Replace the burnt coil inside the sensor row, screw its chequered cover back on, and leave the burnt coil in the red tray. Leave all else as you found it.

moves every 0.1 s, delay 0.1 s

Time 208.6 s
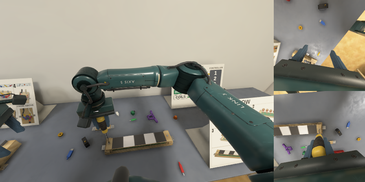C535 R466585307499600502406500466029e540533318 L397580286500600500545500411076e368540219 E492534

R500503500500514500500
R500503500500531500500
R501503500500548500500e499494499
R501503500500556500500
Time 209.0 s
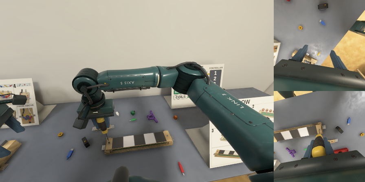C535 R466585307500600502400500497029e540532317 L397580286500600500545500411076e368540219 E492534

R500503500500558500500
R500503500500558500500
R500503500500558500500
R501503501500557500500
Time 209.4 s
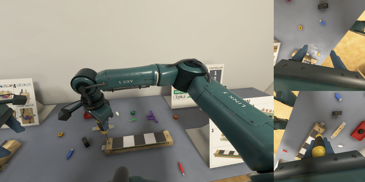C535 R466585307501600502430500572029e539530317 L397580286500600500545500411076e368540219 E492534

R501503501500558500500
R500503501501558500500e499492498
R500503500501558499500
R500503500501558499500
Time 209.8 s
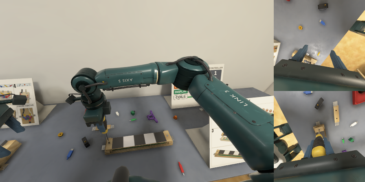C535 R466585307502600500495500600029e539528317 L397580286500600500545500411076e368540219 E492534

R501503501501558500500
R501503501501558500500
R501503501500558499500
R500503501500558499500
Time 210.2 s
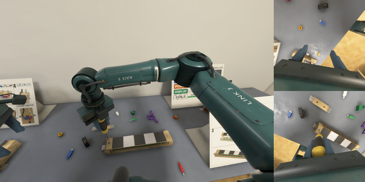C535 R466585307501600498578500563029e539525316 L397580286500600500545500411076e368540219 E492534

R500503501501558499500e500488497
R501503501501558499500
R501503501501558499500
R501503501500558499500
